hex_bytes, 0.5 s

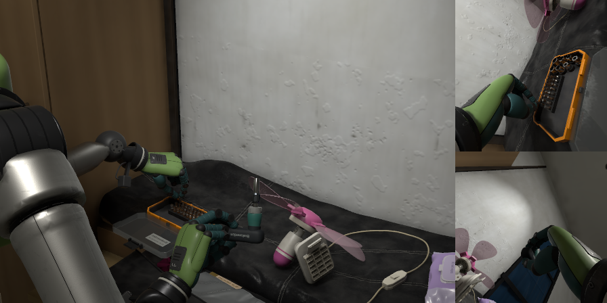R -6 631 1041, 78 13 61, -11 -94 34, 19, tips 17 29 124, 23 63 126, 6 62 125, -10 41 57, -20 38 53. L -132 803 1516, 22 92 33, -96 26 -8, 0, tips 15 -40 124, 16 -55 125, 6 -44 67, -9 -40 60, -20 -38 54. Camera 1590, -1 41 91, 100 1 0

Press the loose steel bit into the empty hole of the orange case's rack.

800800800800800800F6E80080080080080080080080080080080080080080080082082584C800800800FFF800800800800800800800800800800800800800800800
